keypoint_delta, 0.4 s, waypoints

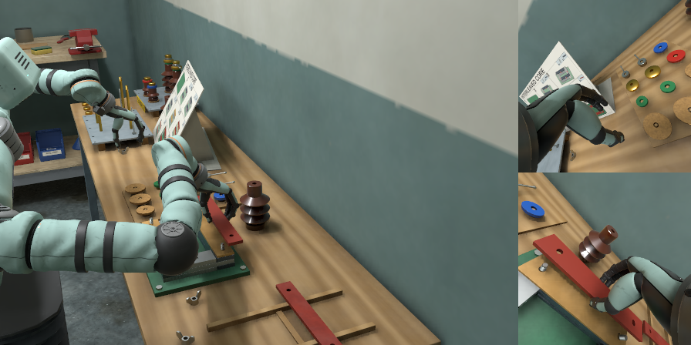R -105 612 1149, 2 100 1, 93 -2 37, 28, tips 12 18 104, 17 58 105, 4 59 105. L -377 542 1477, 0 100 0, -81 0 -59, 53, tips 13 -7 104, 17 -72 105, 3 -72 105. Base. Camera 1493, -1 40 92, 100 2 0

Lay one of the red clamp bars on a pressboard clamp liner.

R493499498512499503485500492t502523493i500485495m500492497 L499500500497500498504500503t500500500i500500500m500500500
